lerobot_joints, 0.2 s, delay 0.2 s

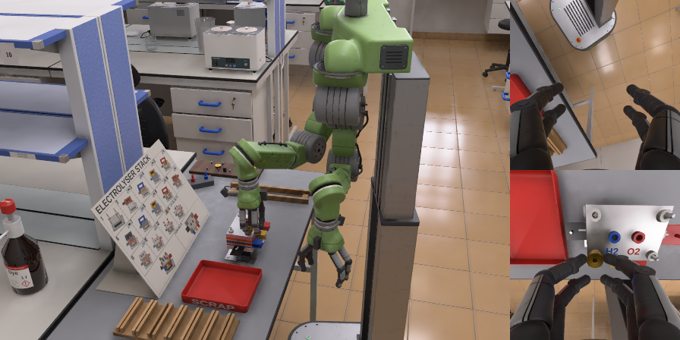R joints -52 -5 45 73 69 -154 -142, 321 133 122, -7 1 -100, -17 -99 0, 22, tips 18 -19 147, 18 20 147, -18 16 146, -18 -15 147. L joints 78 -60 48 123 58 -146 -53, 113 348 131, 0 0 -100, -83 56 0, 93, tips 18 54 147, 18 -54 147, -18 -55 146, -18 55 147. Torso joints 824. Base. Camera 180 1517 1076, 8 -88 -48, -100 -8 -4
{"right_j1.pos": -51.8, "right_j2.pos": -4.9, "right_j3.pos": 44.8, "right_j4.pos": 73.1, "right_j5.pos": 68.8, "right_j6.pos": -153.7, "right_j7.pos": -142.0, "right_grip.pos": 18, "right_thumb_x.pos": 18.0, "right_thumb_y.pos": -18.7, "right_thumb_z.pos": 147.3, "right_index_x.pos": 18.4, "right_index_y.pos": 19.6, "right_index_z.pos": 147.4, "right_middle_x.pos": -18.4, "right_middle_y.pos": 15.6, "right_middle_z.pos": 146.4, "right_ring_x.pos": -18.4, "right_ring_y.pos": -15.1, "right_ring_z.pos": 146.7, "left_j1.pos": 77.7, "left_j2.pos": -59.9, "left_j3.pos": 48.3, "left_j4.pos": 123.2, "left_j5.pos": 58.2, "left_j6.pos": -145.6, "left_j7.pos": -53.4, "left_grip.pos": 73, "left_thumb_x.pos": 18.4, "left_thumb_y.pos": 54.2, "left_thumb_z.pos": 146.6, "left_index_x.pos": 18.4, "left_index_y.pos": -54.4, "left_index_z.pos": 146.7, "left_middle_x.pos": -18.4, "left_middle_y.pos": -54.6, "left_middle_z.pos": 146.5, "left_ring_x.pos": -18.4, "left_ring_y.pos": 54.8, "left_ring_z.pos": 146.5, "t1.pos": 823.9, "forward.pos": 0.0, "left.pos": 0.0, "turn_left.pos": 0.0}

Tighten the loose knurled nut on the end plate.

{"right_j1.pos": -51.7, "right_j2.pos": -8.0, "right_j3.pos": 51.5, "right_j4.pos": 67.5, "right_j5.pos": 58.9, "right_j6.pos": -141.3, "right_j7.pos": -101.5, "right_grip.pos": 2, "right_thumb_x.pos": 18.4, "right_thumb_y.pos": 4.1, "right_thumb_z.pos": 137.2, "right_index_x.pos": 18.4, "right_index_y.pos": -12.8, "right_index_z.pos": 131.7, "right_middle_x.pos": -18.4, "right_middle_y.pos": -9.9, "right_middle_z.pos": 133.3, "right_ring_x.pos": -18.4, "right_ring_y.pos": 10.9, "right_ring_z.pos": 133.0, "left_j1.pos": 77.7, "left_j2.pos": -59.9, "left_j3.pos": 48.3, "left_j4.pos": 123.2, "left_j5.pos": 58.2, "left_j6.pos": -145.6, "left_j7.pos": -53.4, "left_grip.pos": 74, "left_thumb_x.pos": 18.4, "left_thumb_y.pos": 54.1, "left_thumb_z.pos": 146.6, "left_index_x.pos": 18.4, "left_index_y.pos": -54.9, "left_index_z.pos": 146.6, "left_middle_x.pos": -18.4, "left_middle_y.pos": -55.1, "left_middle_z.pos": 146.4, "left_ring_x.pos": -18.4, "left_ring_y.pos": 55.5, "left_ring_z.pos": 146.4, "t1.pos": 824.0, "forward.pos": 0.0, "left.pos": 0.0, "turn_left.pos": 0.0}
